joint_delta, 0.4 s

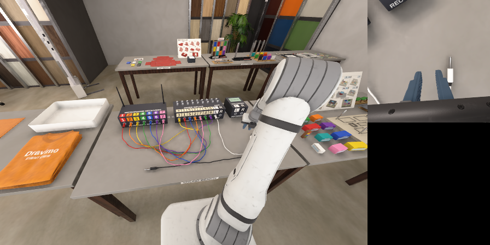R joints 39 23 111 9 27 -20, 506 -335 935, 30 -14 -94, -44 -90 0, 24. Torso joints 454. Base. Camera 6 140 1491, 73 -10 -68, -13 -99 0

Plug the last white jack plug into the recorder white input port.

R552493517491487523500
